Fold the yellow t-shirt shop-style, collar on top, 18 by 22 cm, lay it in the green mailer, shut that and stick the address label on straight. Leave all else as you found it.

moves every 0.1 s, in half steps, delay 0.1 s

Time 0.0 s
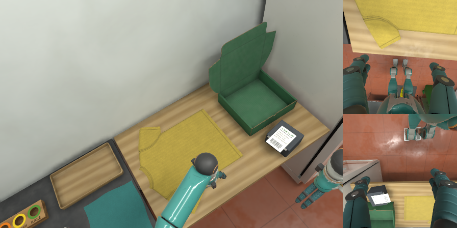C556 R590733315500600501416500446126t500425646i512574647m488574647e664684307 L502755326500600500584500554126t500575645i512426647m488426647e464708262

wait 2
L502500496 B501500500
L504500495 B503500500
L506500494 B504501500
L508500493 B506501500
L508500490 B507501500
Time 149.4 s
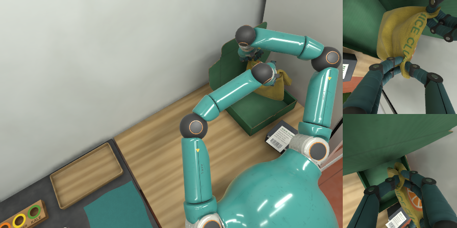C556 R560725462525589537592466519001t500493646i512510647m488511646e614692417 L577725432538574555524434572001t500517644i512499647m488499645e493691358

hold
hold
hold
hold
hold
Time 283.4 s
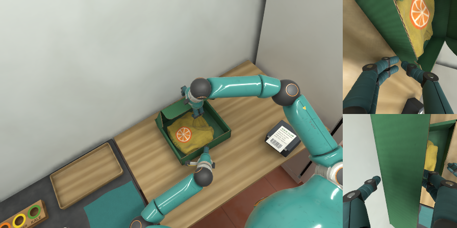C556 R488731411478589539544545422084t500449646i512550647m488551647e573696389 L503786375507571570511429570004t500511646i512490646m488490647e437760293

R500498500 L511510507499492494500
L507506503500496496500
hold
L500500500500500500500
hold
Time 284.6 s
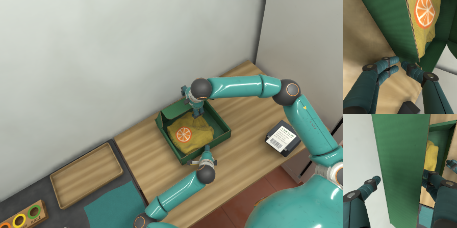C556 R488730411478589540544545423084t500449646i512550647m488551647e573696389 L503787378506571570506429570004t500511646i512490646m488490647e439762295

L495500510
R499500503 L495502510
R496500505 L495500510
R497500507501500502500 L495500510
R495500508 L493500511
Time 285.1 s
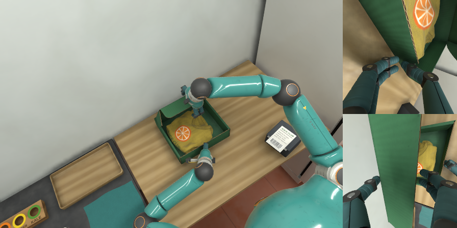C556 R488730412478589540544545423084t500449646i512550647m488551647e573696389 L502787381506571570506429570004t500511645i512490646m488490647e439761296

R496500509 L492500510
R494500509 L494500509
R495500510 L495500510
R495500510 L495500510
R496500509 L495500510e498492501
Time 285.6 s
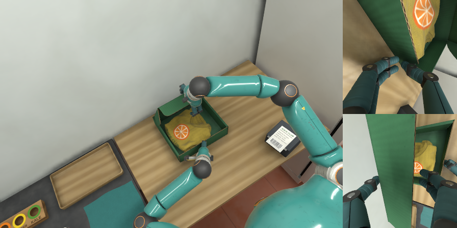C556 R487730414478589540544546423084t500449646i512550647m488551647e572697388 L500787383506571570506429571004t500511645i512490646m488490647e439761296

R494500509501498502500 L494500509
R494500509 L494500509
R494500509 L493500511
R494498509 L493500511
R495498510 L495500510
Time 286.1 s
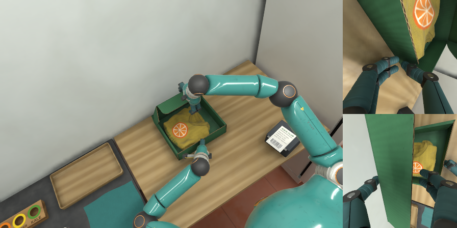C556 R485730417477589540544546423084t500449646i512550647m488551647e570698388 L498787386506571570506429571004t500511645i512490646m488490647e439760296

R496500509 L495500510
R496500509 L495500510
R495500510503500501500 L495500510
R495500510 L495500510
R494500509 L495500510
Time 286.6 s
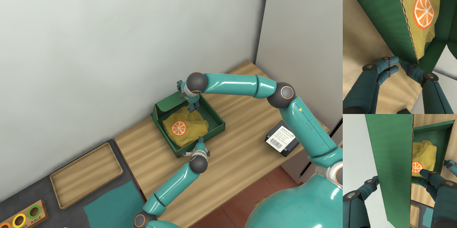C556 R484730419477588541544547424084t500449646i512550647m488551647e569698387 L497787389506571570506429571004t500511645i512490646m488490647e440760297

R494500509 L494500509
R495500510 L492500510t500501500
R496500509 L492500510
R496498509 L495500510
R494498509501498502500 L495500510
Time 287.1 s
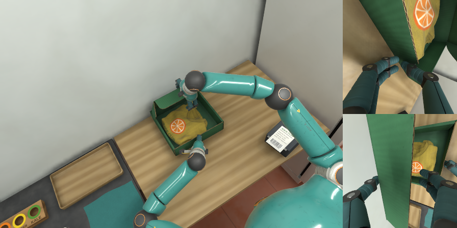C556 R483730422477588541544547424084t500449646i512550647m488551647e567699386 L495787391506571570506429570004t500511645i512490646m488490647e440760298

R494500509 L495500510
R494500509 L495500510
R494500509 L495500510
R495500510 L492500510t500501501
R495500510 L492500510
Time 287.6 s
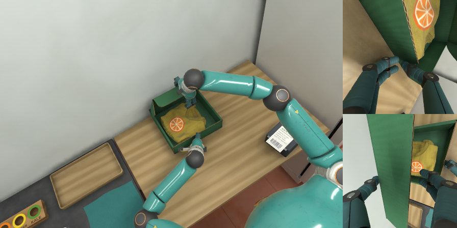C556 R481730424476588541545548424085t500449646i512550647m488551647e565700385 L494787394506571570506429571004t500511645i512490646m488490647e440760298

R496500509 L495500510
R495500508 L495500510
R496500509501500502500 L495500510
R495500508 L495500508
R497500507 L497500507
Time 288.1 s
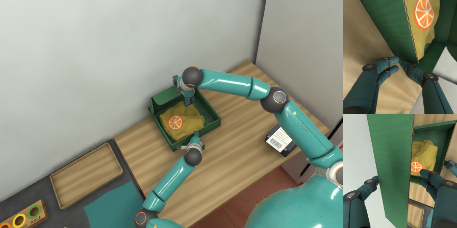C556 R480730427475587542544548425085t500448646i512550647m488551647e563700385 L492787397506571570506429570004t500511646i512490646m488490647e440759299

R496500505 L495502508
L494502509
R499500503 L494502506
R500500500 L500500500500500500500t500503501
hold
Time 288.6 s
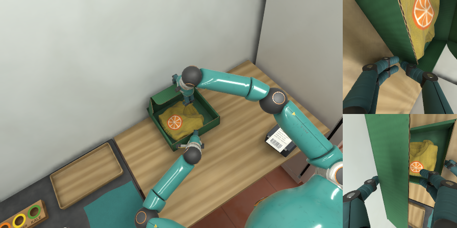C556 R480730428475587542544549425085t500448646i512550647m488551647e563701384 L492787398507571570507429570003t500510645i512490646m488490647e441759300

hold
Lt500503501
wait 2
L498500501
L497500499500498500500
R501502497
R501504495499500498500
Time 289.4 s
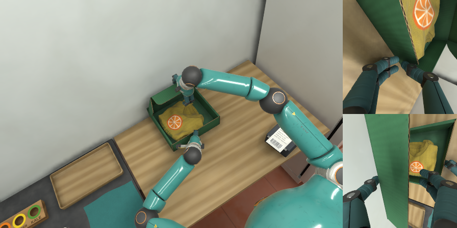C556 R480730427475587542544549425085t500448646i512550647m488551647e563700384 L492787398506571570506429571004t500511646i512490646m488490647e441759300

R503506493
R504506491496500498500
R505506490t500502500
R504506488496500498500t500504500
R504508491
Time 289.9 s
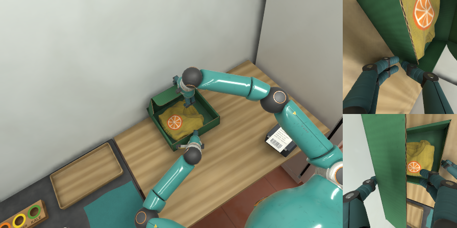C556 R481731425476589540545546423089t500444645i512550647m488551647e564700385 L492787397506571570506429571004t500511646i512490646m488490647e441759300

R503508489496500498500t500507500
R504510488t500508500
R504510488496498498500t500510501
R505512490495498496500t500511501
R500500500500500500500t500513501 L500500500
